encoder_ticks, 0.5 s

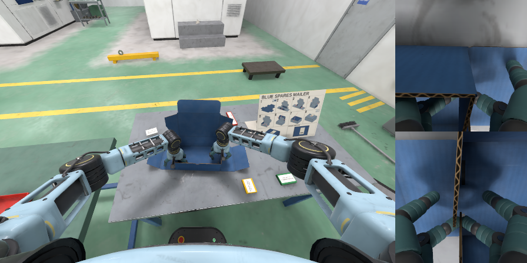R joints 62 22 -93 65 70 -67 -40, 512 -124 29, 1 0 -100, 3 100 0, 55, tips 19 -36 131, 19 36 131, -19 6 125, -19 -7 125. L joints 51 24 -81 72 57 -73 -41, 477 117 14, 0 0 -100, 2 100 1, 112, tips 18 67 130, 19 -67 131, -19 -6 123, -19 7 124. Torso joints 810. Base. Head 0 50. Camera 124 0 706, 64 0 -76, 0 -100 0
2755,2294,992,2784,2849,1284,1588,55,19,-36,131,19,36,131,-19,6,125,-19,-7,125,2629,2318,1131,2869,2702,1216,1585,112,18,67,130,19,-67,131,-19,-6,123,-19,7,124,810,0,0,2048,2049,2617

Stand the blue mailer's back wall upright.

2748,2284,992,2765,2854,1286,1579,53,19,-31,131,19,33,131,-19,-9,116,-19,8,116,2625,2296,1121,2831,2692,1219,1588,103,19,66,131,19,-62,133,-19,9,115,-19,-9,116,809,0,0,2048,2049,2617
